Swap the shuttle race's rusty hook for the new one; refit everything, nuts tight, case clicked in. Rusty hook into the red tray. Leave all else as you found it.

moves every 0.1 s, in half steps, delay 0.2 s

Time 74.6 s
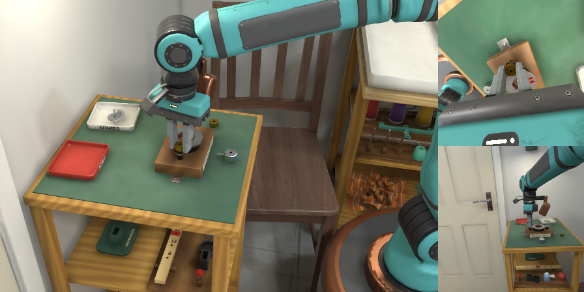C538 R482659449500600500402500521020

R502498500500372500500
R502498501500372500500
R503498499500372500500
R503498500500372500500
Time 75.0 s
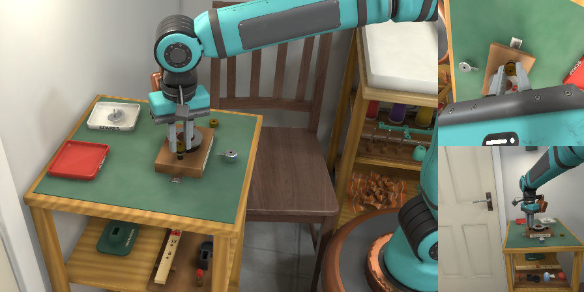C538 R482659449500600500416500446020

R503498500500372500500
R503498501500372500500
R503498501500372500500
R504498500500372500500
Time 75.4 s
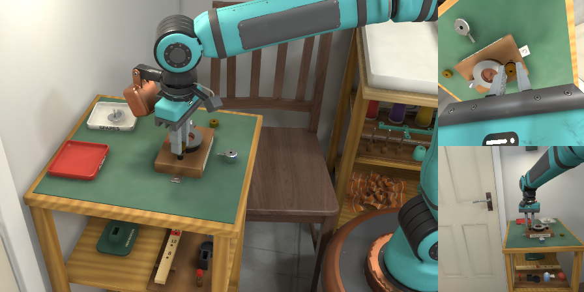C538 R482659449500600500478500402020

R504498500500372500500
R504498501500372500500
R504498502500372500500
R503498500500372500500
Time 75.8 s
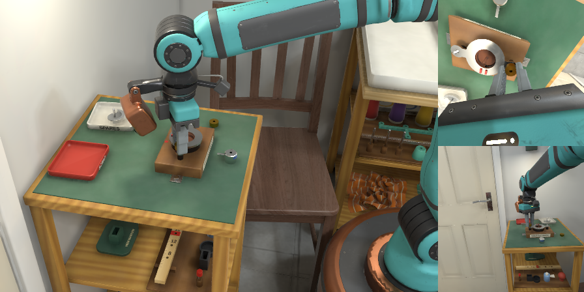C538 R482659449500600500553500415020

R503496500500372500500
R503496501500372500500
R503494501500372500500
R502494502500372500500
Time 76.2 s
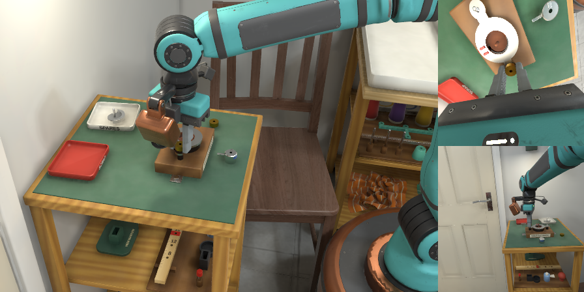C538 R482659449500600500597500478020

R502494500500372500500
R502496501500380500500
R502496501500416500500
hold
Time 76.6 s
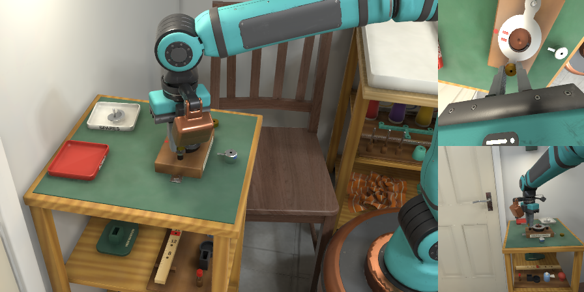C538 R482658449500600500585500553020

hold
R501498499500498500500
hold
hold
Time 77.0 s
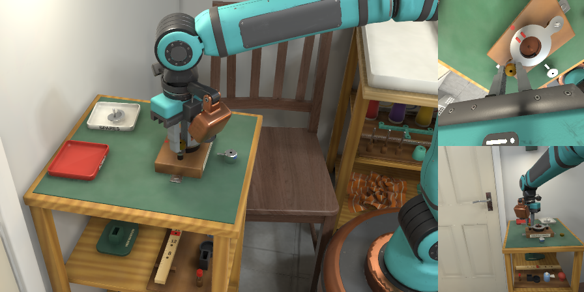C538 R482658449500600500567500574020

R501482501
R503466500500502500500
R502454493500514500500
R498456480500528500500
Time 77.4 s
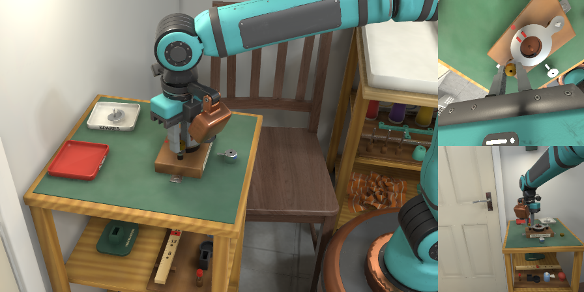C538 R482657449500600500567500574020

R494470462500554500500
R492488448500576500500
R490512436500594500500
R490534433500598500500
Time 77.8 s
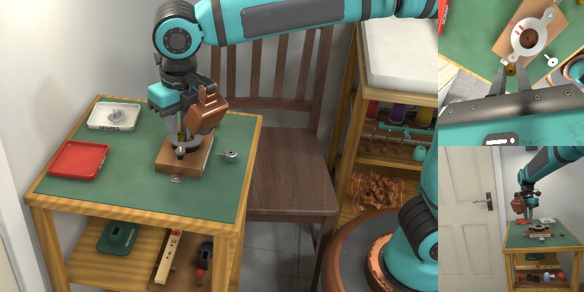C538 R482650445500600500581500558020

R491558435500592500500
R493574447500580500500
R496578461498556500500
R500572478498536502500
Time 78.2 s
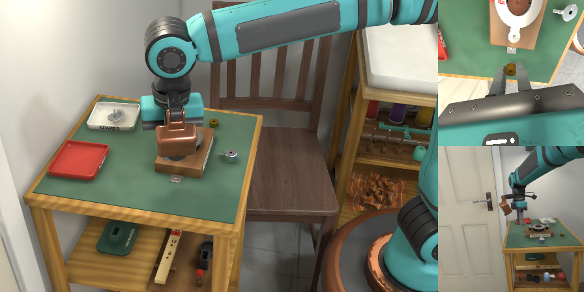C538 R480657433501600501600499505020

R501554490
R502538498
R502520500
R500508502500500500500
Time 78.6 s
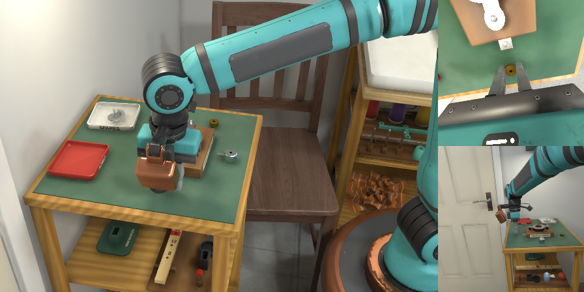C538 R479670429500600500599500483020

R502500502
hold
hold
R502498502500500500540
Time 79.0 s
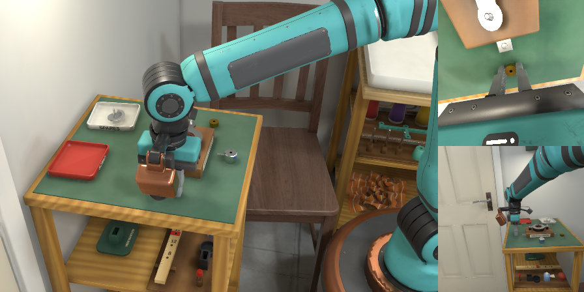C538 R479672429500600500599500483020

R502498500500500500540
R502498500500500500540
R502498500500500500535
hold
hold
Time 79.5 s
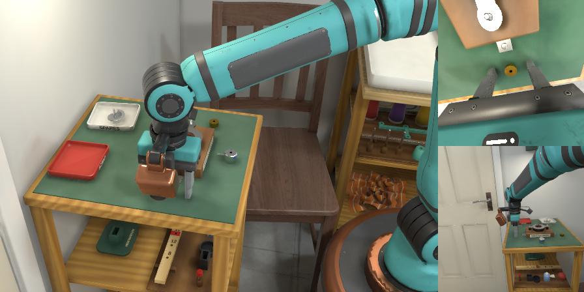C538 R479672429500600500599500483060

hold
hold
hold
hold
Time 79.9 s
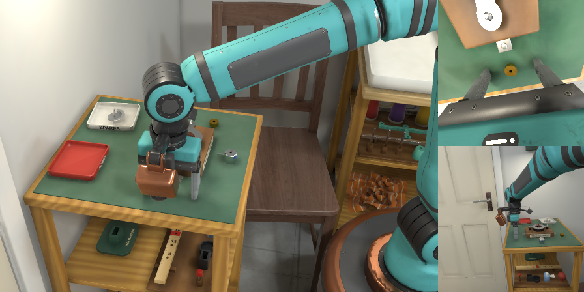C538 R479672429500600500599500483085

R500490502
R500476502
R504456513
R507436529
R512434557
R514446583
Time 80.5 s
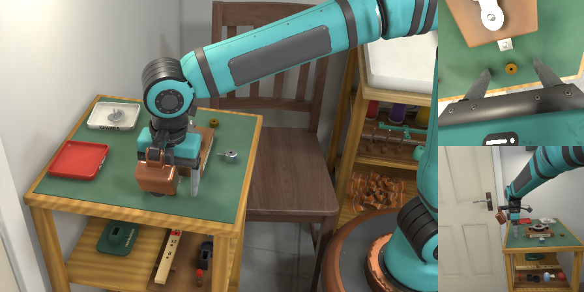C538 R479667430500600500599500483085

R520468604
R522484614
R521494608
R518496592
